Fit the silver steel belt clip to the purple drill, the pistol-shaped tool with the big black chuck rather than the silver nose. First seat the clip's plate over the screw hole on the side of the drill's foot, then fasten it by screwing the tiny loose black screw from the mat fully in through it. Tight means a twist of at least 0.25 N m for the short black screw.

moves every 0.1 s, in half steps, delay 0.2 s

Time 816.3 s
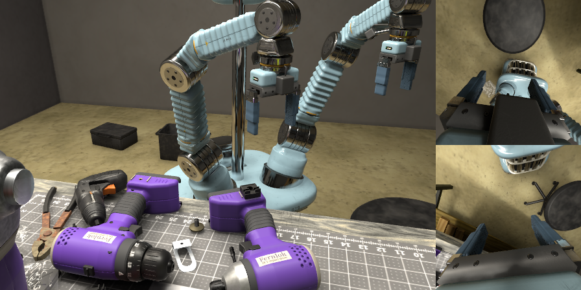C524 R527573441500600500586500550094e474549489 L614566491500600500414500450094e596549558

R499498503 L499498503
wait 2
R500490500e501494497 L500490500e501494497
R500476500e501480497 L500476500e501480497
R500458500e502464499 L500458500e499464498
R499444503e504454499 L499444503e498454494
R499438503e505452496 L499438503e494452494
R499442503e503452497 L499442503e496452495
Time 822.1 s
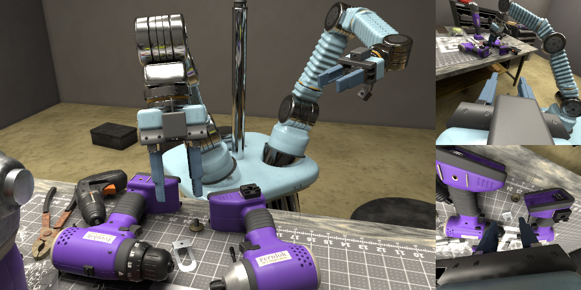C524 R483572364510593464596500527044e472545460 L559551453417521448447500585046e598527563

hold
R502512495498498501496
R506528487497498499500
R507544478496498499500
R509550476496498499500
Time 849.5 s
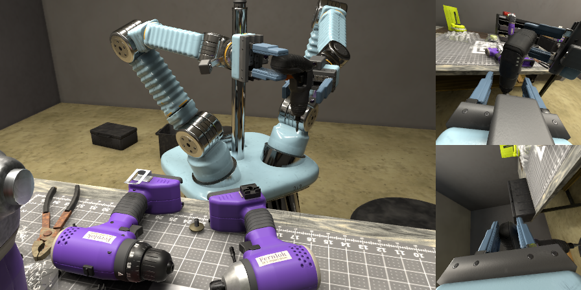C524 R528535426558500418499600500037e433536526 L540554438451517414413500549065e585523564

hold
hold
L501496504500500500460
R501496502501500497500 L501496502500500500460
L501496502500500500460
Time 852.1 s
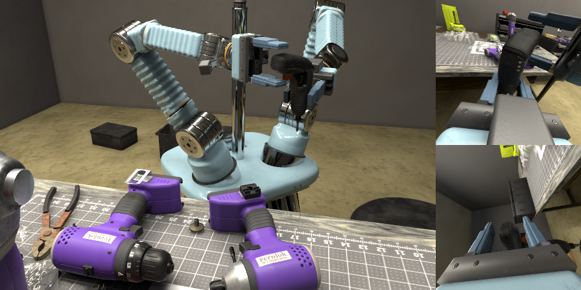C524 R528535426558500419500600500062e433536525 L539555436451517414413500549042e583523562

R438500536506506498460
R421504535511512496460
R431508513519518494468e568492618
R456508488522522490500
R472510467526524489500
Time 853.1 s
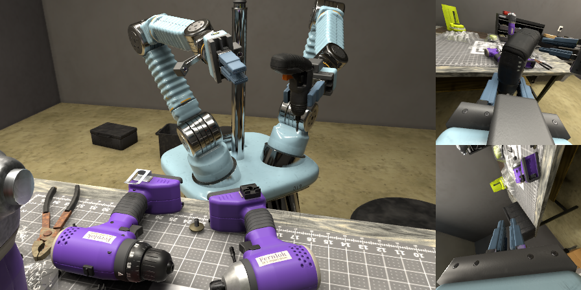C524 R507540422533521408518595528013e442535543 L539555436451517414413500549042e583523562

R441528440548548473500 L501500502506500511500
R437526439547550471500 L503504501512500521500
R436526442545550470500 L504512501523500537500
R434524444545550470500 L506516498532500550500
R433522447544548468500 L508520497540500560500
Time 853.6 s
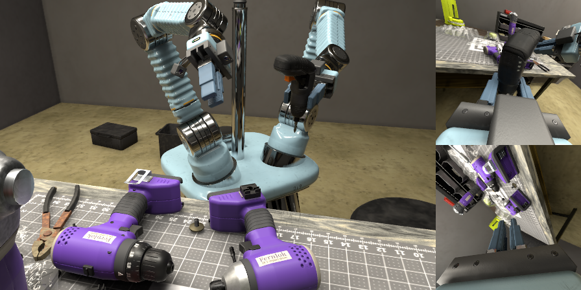C524 R493548407505554416552570549013e448528526 L539556436450517415414488549042e583523561

R429518448543548466500 L509522497542500566500e496502476
R428516449542548467500 L509522497545500569500
R423514448539548466500 L508522497545500569500
R414516447539550466500 L509522497545500569500
R405516446533548468500 L509522497543502570500
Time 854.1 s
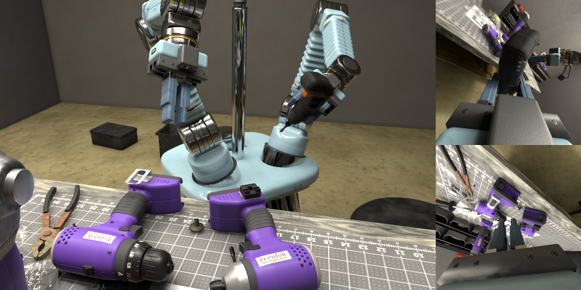C524 R477553393495582443585533540013e456526503 L541562434441516421435432534042e583524556

R397522444527544474500 L509520497543502570500
R395526445518538479500 L509520495542500566500
R409526455511528488500 L505516496533500554500
R425520466504520492500 L503512497526500544500
R438514473502516495500 L501508497522500539500
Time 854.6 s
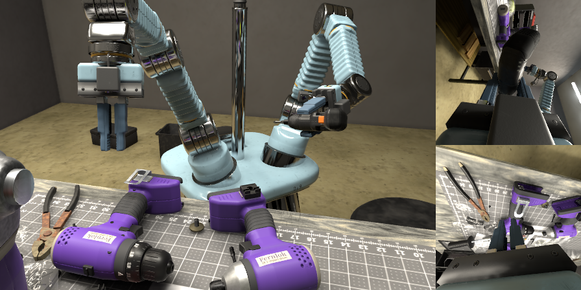C524 R453560379500594466599504510013e462536474 L543568433434508426485401502042e585526549

R445528474503514497500 L502510495525498542500
R456558475501510497500 L501514491532498550500
R468572481502506499500 L501516489535498558500
R484562491500504500500 L498518488539498565500
R496544495 L497520486540498569500e496516457
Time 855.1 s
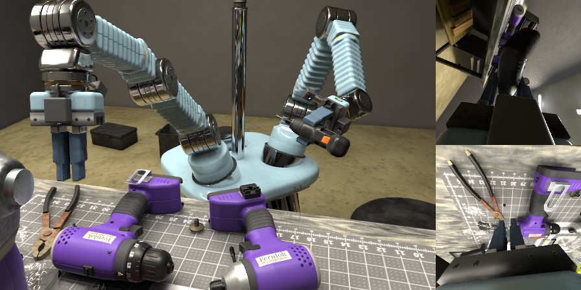C524 R439572372500595469600500499013e458549460 L543573431433499426529407476042e586528541

R500520500 L499520485541498571500e497518459
L499520485541498571500e497518461
L501522483541498571500
L499520485540498569500
L499520485538498563500
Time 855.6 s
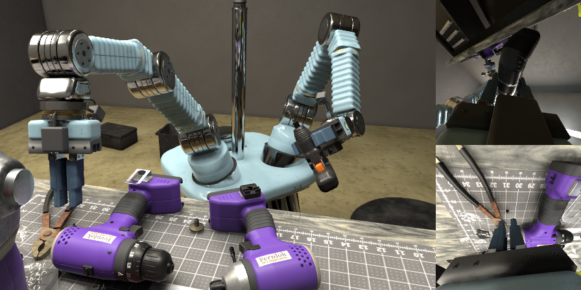C524 R438578371499595469600500498013e457547463 L543578427438488423570446453042e585531533

L500516487533498554500
L501512491524498540500
L499506496515498526500
hold
L501496502
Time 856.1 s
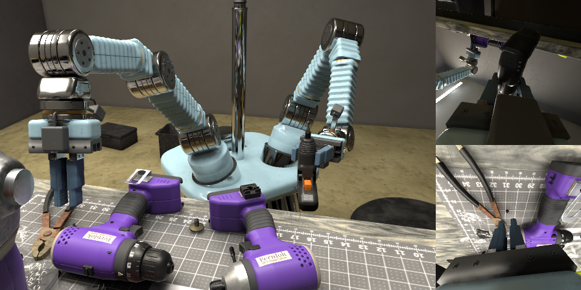C524 R438578371499595469600500498013e457547463 L543583423446484418584497446042e587535527

hold
hold
R502510499497492499500
R501522497496484499500
R501530497494480500500
R503530497494482500500
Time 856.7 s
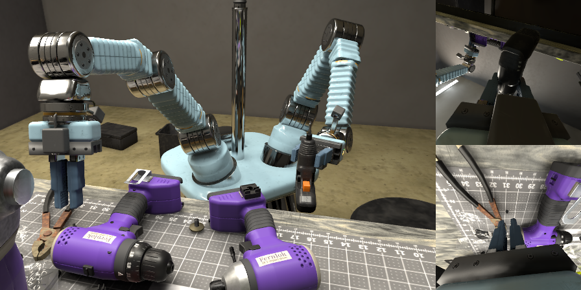C524 R438581370501595468600500503013e456546464 L543583423447484417584500446042e587535527

R504524499496488499500
R501518502
R501510502500498500500
R501508502
R501504502
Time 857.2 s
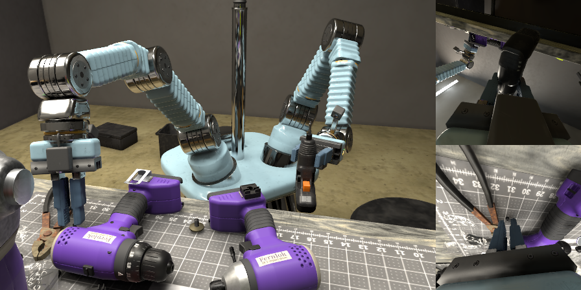C524 R439587370504594466599500511013e455544467 L543583423447484417584500446042e587535527

hold
R501496504
R501496504500500500487
hold
R501496502
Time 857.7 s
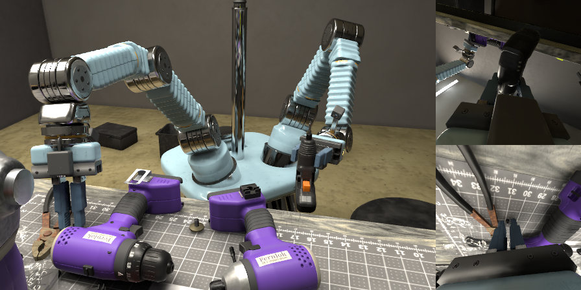C524 R439588369504594466599500512010e455544467 L543583423447484417584500446042e587535527

hold
hold
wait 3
R503478508
R505456515
R515422526500498500500
